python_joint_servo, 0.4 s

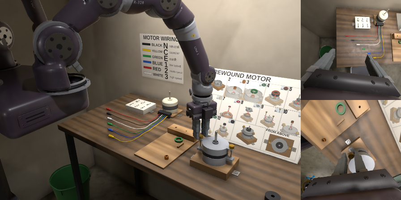R joints 28 51 33 71 1 26 91, 441 -388 113, -1 1 -100, 87 -50 -1, 25. L joints 22 3 39 122 117 19 31, 402 256 293, 48 -11 -87, -22 -98 1, 94. Torso joints 881. Base. Camera -279 -745 571, 72 58 -37, 61 -79 -5
right.servo_j([0.485, 0.884, 0.573, 1.247, 0.012, 0.450, 1.595])
right.gripper.move(0.025)
left.servo_j([0.383, 0.054, 0.679, 2.124, 2.047, 0.330, 0.536])
left.gripper.move(0.094)
torso.move(0.881)
base.move(0.000, 0.000, 0.000)

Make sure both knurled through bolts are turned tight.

right.servo_j([0.558, 0.810, 0.522, 1.256, 0.000, 0.566, 1.175])
right.gripper.move(0.027)
left.servo_j([0.381, 0.054, 0.679, 2.125, 2.048, 0.330, 0.537])
